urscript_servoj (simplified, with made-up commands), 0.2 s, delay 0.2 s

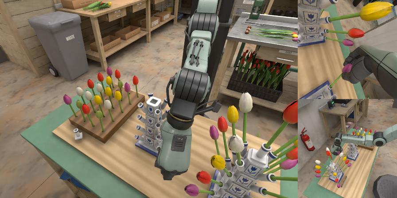R joints -6 43 51 -7 -74 -20, 770 50 956, -23 -35 -91, 88 33 -35, 22, tips 19 35 149, 31 75 150, 8 75 150, -13 50 71. Torso joints 785. Camera 1029 113 1431, -68 -32 -66, -41 91 -2
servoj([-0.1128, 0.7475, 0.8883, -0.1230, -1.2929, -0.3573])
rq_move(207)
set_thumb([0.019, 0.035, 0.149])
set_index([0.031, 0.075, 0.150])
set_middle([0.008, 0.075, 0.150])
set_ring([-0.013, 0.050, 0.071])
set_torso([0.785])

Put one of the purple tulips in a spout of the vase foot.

servoj([-0.1133, 0.7402, 0.8873, -0.1321, -1.2910, -0.3572])
rq_move(211)
